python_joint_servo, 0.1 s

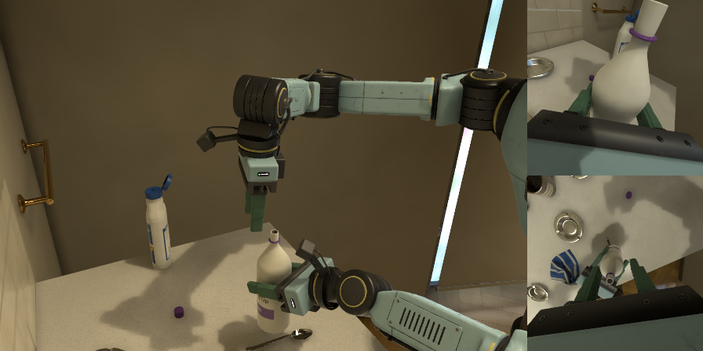R joints 84 48 -72 94 -97 102 -121, 496 -280 1195, 6 -2 -100, -26 -96 0, 50. L joints 58 -5 -88 68 -157 15 -142, 475 -269 1058, 39 -85 -34, -91 -42 2, 62. Torso joints 453. Camera 760 305 1588, -39 -81 -44, -90 44 0
right.servo_j([1.459, 0.838, -1.254, 1.637, -1.688, 1.775, -2.106])
right.gripper.move(0.050)
left.servo_j([1.007, -0.079, -1.533, 1.195, -2.733, 0.268, -2.479])
left.gripper.move(0.062)
torso.move(0.453)

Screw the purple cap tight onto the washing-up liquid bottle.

right.servo_j([1.416, 0.862, -1.275, 1.588, -1.783, 1.675, -2.187])
left.servo_j([1.007, -0.077, -1.532, 1.199, -2.733, 0.271, -2.479])
left.gripper.move(0.052)
